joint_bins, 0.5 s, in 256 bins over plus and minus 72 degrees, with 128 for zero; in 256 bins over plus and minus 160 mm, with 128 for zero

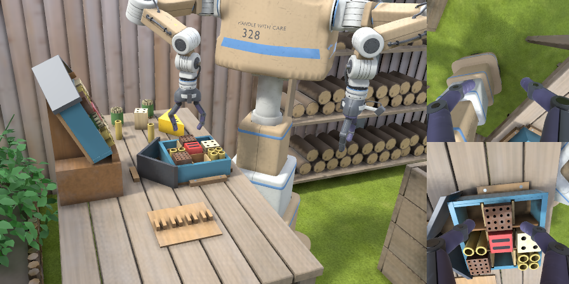R joints 92 27 -116 116 -66 -9 51, 308 -207 132, 0 0 -100, -59 81 1, 68, tips 0 -43 146, 0 42 147. L joints 105 54 -119 126 -71 -2 -29, 299 331 190, 0 -1 -100, 99 -15 0, 68, tips 0 42 146, 0 -42 146. Torso joints 611. Base. Camera 1492 378 715, -83 -34 -44, -40 92 4

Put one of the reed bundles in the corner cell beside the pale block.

128 128 128 129 128 128 128 138 128 128 128 128 128 128 128 128 128 129 128 128 129 138 128 128 128 128 128 128 128 172 182 101
